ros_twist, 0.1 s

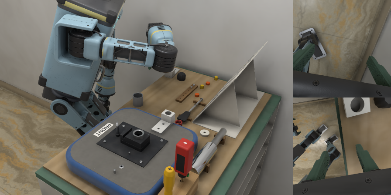R 331 50 926, 1 1 -100, 91 -42 1, 56. L -25 278 341, -4 9 -99, 50 87 6, 110. Base. Camera 387 -1363 1648, -6 84 -54, 100 7 0

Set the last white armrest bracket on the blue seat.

right_twist: {linear: {x: 0.000, y: 0.000, z: 0.000}, angular: {x: 0.00, y: 0.00, z: 0.00}}
right_gripper: {position: 0.056}
left_twist: {linear: {x: 0.000, y: 0.000, z: 0.000}, angular: {x: 0.00, y: 0.00, z: 0.00}}
left_gripper: {position: 0.110}
cmd_vel: {linear: {x: 0.157, y: 0.124}, angular: {z: 0.00}}
